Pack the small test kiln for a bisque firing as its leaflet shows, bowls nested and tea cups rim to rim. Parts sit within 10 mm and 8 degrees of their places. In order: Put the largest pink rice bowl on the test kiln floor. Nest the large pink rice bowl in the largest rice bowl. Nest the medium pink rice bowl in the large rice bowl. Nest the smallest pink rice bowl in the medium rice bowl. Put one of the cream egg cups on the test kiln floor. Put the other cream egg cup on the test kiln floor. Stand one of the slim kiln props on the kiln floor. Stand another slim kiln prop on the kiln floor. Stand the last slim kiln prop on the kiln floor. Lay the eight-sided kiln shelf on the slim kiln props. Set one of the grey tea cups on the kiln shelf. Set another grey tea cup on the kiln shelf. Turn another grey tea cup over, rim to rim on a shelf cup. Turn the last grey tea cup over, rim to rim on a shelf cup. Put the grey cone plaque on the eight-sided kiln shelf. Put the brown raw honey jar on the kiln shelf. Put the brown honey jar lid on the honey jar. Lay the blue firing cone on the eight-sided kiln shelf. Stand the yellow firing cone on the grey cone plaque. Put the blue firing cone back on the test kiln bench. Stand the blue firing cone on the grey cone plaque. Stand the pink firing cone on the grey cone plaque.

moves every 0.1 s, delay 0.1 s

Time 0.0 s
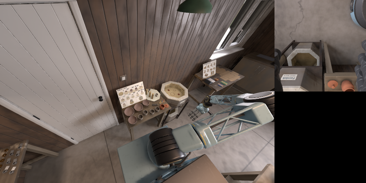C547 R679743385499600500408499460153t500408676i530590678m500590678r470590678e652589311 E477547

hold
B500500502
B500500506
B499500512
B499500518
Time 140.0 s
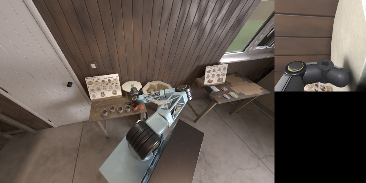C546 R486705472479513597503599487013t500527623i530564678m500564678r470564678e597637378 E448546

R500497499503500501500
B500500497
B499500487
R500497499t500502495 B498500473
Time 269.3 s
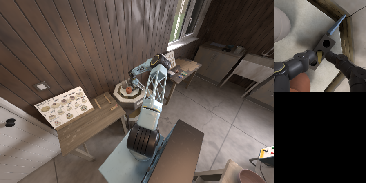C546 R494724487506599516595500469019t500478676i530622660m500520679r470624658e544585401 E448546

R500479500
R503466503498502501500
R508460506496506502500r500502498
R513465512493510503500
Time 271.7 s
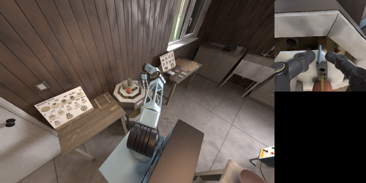C546 R513726505472594481556500417019t500478676i530625657m500520679r470622659e546626408 E448546

R494518497
R498514499
R500508499
hold
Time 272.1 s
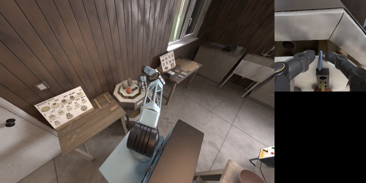C546 R511733504472594481556500417019t500478676i530625657m500520679r470622659e546630409 E448546

R500500500
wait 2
Rt500504500m500495500r500502498
Rt500506500m500493500
hold
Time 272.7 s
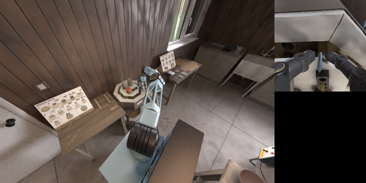C546 R511734504472594481556500417018t500478676i530625657m500520679r470622659e545630409 E448546

Rt500506500m500493499
Rt500506500m500493499
Rt500506500m500494500
Rt500502499i500499501m500496499
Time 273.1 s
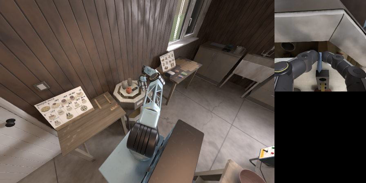C546 R511734504472594481556500417004t500485676i530625657m500512679r470621660e545630409 E448546

Ri500496504m500496498r500501499
Ri500494505r500499500
Ri500493505m500497498r500499501
Ri500496503
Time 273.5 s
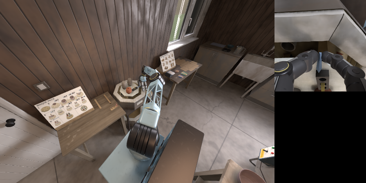C546 R511734504472594481556500417004t500485676i530622660m500511679r470620661e545630409 E448546

Ri500497502
hold
hold
R499491500
R499481500
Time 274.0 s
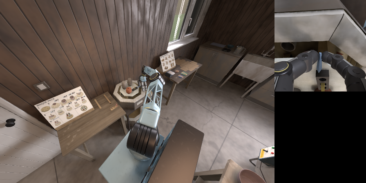C546 R511734504472594481556500417004t500485676i530616663m500512678r470620661e545630409 E448546

R500469500
R500463498500499500500
R497454497501499499500
R493448493501499498500
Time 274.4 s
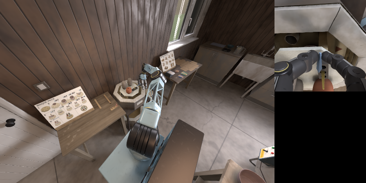C546 R511723504472594481556500417004t500485676i530616664m500512678r470620661e548623408 E448546

R486445487503497495500
R478449479505496492500
R470460473507495490500
R466472468509494489500
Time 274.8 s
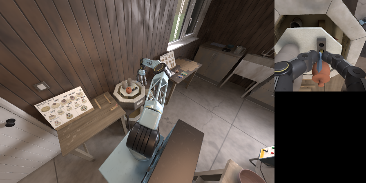C546 R506702499479597485559500419004t500485676i530616664m500512678r470620661e552601403 E448546

R463484465510493488500
R461491462511493487500
R459499460511493486500
R457504459512493486500
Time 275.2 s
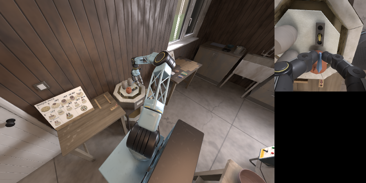C546 R492695485497600498566501425004t500485676i530616664m500512678r470620661e548577396 E448546

R457510459513493487500
R458513459513493487500
R460515460513493488500e443475493
R461516462512494488500e442483495
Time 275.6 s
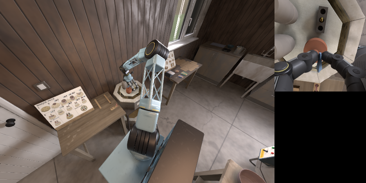C546 R476698469515597517573501432004t500485676i530616664m500512678r470620661e529559392 E448546

R463517463512494489500
R463518464513494489500
R463518464513494490500
R463520463514494490500e439510500
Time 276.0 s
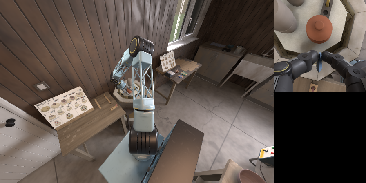C546 R461705454527589536579500439004t500485676i530616664m500512678r470620661e504554389 E448546

R463521463514494490500e439518502
R463522462515494490500e436526502
R463523462515494490500
R463524462516493490500
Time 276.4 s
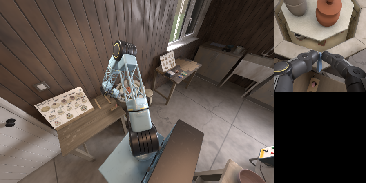C546 R447713440535576555584501446004t500485676i530616664m500512678r470620661e480560389 E448546

R464525464516493491500
R465527464517493491500
R467529465518493491500e430557486
R470531467518493492500
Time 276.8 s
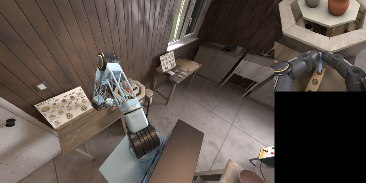C546 R432722426536557574590500455004t500485676i530616664m500512678r470620661e451577387 E448546

R474532472517494493500
R481530479515495494500
R488526487511496496500
R495518494507497498500
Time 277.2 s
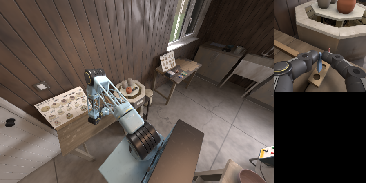C546 R421734415534534588593500464004t500485676i530616664m500512678r470620661e427601379 E448546

hold
hold
hold
hold
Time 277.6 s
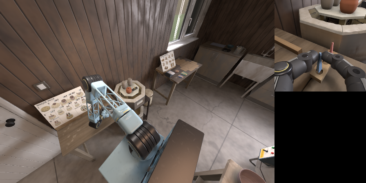C546 R420738413532528591594501466004t500485676i530616664m500512678r470620661e422609376 E448546

R501505502
R502509503
R502509504
R501506503
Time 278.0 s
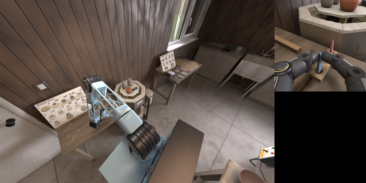C546 R420740414532528590594501466004t500485676i530616664m500512678r470620661e422610376 E448546

R501502501
hold
hold
hold
hold
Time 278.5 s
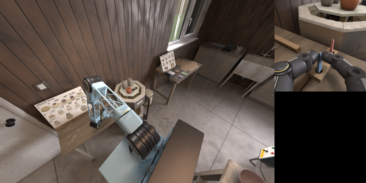C546 R421741414532528590594501466004t500485676i530616664m500512678r470620661e422611377 E448546

hold
R499500501
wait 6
R501500500
hold
R501501500
R500503500
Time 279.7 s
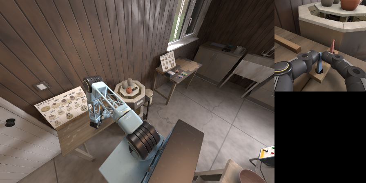C546 R421742415532528590594501466004t500485676i530616664m500512678r470620661e422611377 E448546

R500504500
R500504500
R500504500
hold
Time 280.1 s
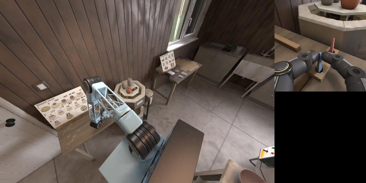C546 R421743415532528590594501466004t500485676i530616664m500512678r470620661e422613377 E448546

hold
hold
R500501500
hold
hold
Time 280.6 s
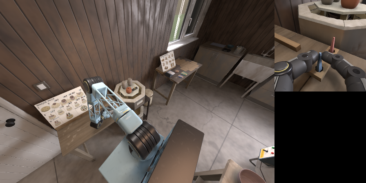C546 R421744415532528590594501466004t500485676i530616664m500512678r470620661e422614377 E448546

hold
Rm500498499
Rt500501500m500499500
Rt500499500m500501500
hold
Rt500499500m500501500
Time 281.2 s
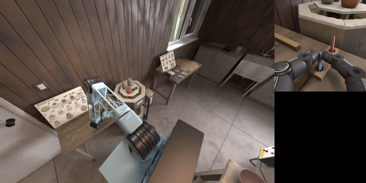C546 R421744415532528590594501466005t500484676i530616664m500512679r470620661e422614377 E448546

Rt500498500m500501500
Rt500496500m500503500
Rt500494500i500503498m500507500r500502499
Ri500506496r500503497
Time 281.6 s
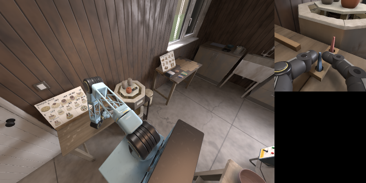C546 R421744415532528590594501466008t500482676i530616664m500514679r470620661e422614377 E448546

Rt500497500i500507495r500504497
Ri500505496
Rr500504496
R500498499
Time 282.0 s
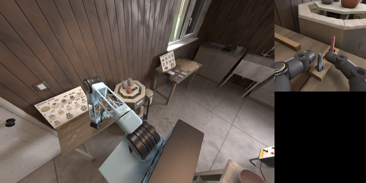C546 R421744415532528590594501466019t500478676i530623658m500520679r470622659e422614377 E448546

R499489496i500501499
R498479494498500500500
R498474497493501502500
R500474502488501504500
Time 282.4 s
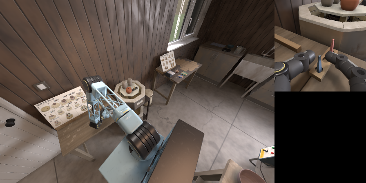C546 R420740413532529590594500466019t500478676i530624658m500520679r470624657e422609376 E448546

R502476505485502506500i500502498
R502479506483502506500e542451518
R502482506482501506500
R502485506482501507500
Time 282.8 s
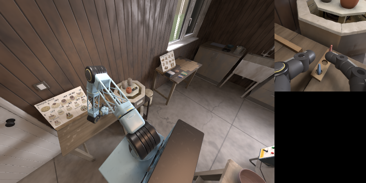C546 R420731414531548582593500464019t500478676i530623659m500520679r470625657e435590382 E448546

R502489505482501507500
R501493505482502507500
R501497505482501507500
R501500505482501507500
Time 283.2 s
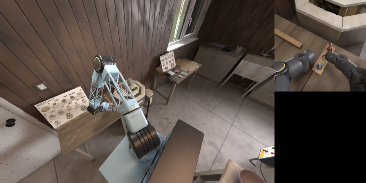C546 R421727416528566569593500463019t500478676i530623659m500520679r470625657e452576387 E448546

R502502504482501507500
R501504504482502508500
R501507504482502508500e543499516
R501509504482501508500
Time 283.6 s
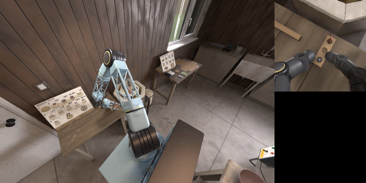C546 R421728417521585548592500461019t500478676i530623659m500520679r470625657e467570391 E448546

R502511503482501508500
R502512503483501508500
R502511502486501507500
R501509502489501505500
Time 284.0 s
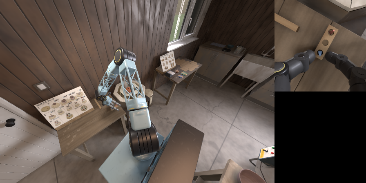C546 R421732417512596525591500459019t500478676i530623659m500520679r470625657e483573398 E448546

hold
hold
hold
hold
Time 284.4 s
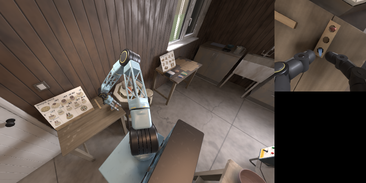C546 R421734417508598516591500458019t500478676i530623659m500520679r470625657e489577401 E448546

hold
hold
R499508498
R499516496
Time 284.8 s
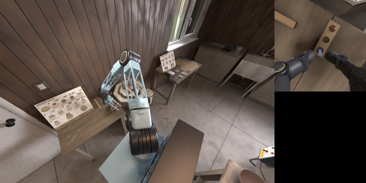C546 R421734417508598516591500458019t500478676i530623659m500520679r470625657e489577401 E448546

R499523497
R499523499
R500520500
R500514500500500501500
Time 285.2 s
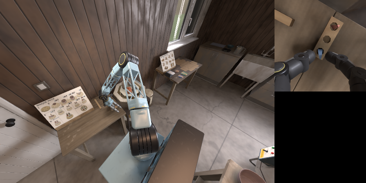C546 R421742416508598516591499458019t500478676i530623659m500520679r470625657e486582403 E448546

R500507499
hold
hold
hold
